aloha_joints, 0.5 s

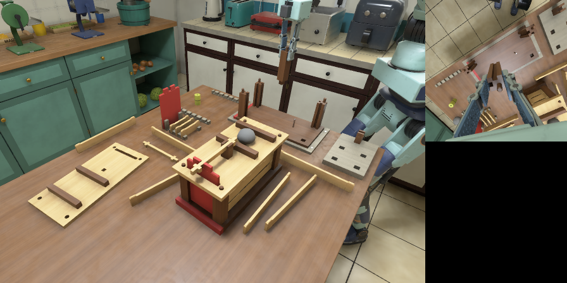R joints -34 33 -47 88 25 71 133, 550 17 301, 0 1 -100, -51 86 1, 29. Torso joints 393. Base. Camera 901 980 625, -6 -80 -60, -100 7 0
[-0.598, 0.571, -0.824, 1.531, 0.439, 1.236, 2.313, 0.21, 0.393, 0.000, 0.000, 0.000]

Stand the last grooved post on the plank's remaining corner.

[-0.595, 0.571, -0.823, 1.532, 0.440, 1.235, 2.310, 0.00, 0.394, -0.026, 0.018, 0.243]
